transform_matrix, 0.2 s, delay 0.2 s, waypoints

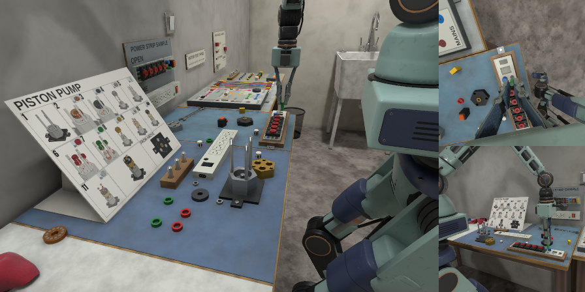R 335 -382 91, 0 0 -100, -99 -12 0, 11. Base. Camera 158 589 368, 37 -82 -44, -92 -40 -3
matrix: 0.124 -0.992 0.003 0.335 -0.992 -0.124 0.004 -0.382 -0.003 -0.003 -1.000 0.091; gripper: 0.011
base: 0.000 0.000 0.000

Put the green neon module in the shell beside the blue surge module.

matrix: 0.124 -0.992 0.004 0.335 -0.992 -0.124 0.005 -0.381 -0.004 -0.004 -1.000 0.073; gripper: 0.007
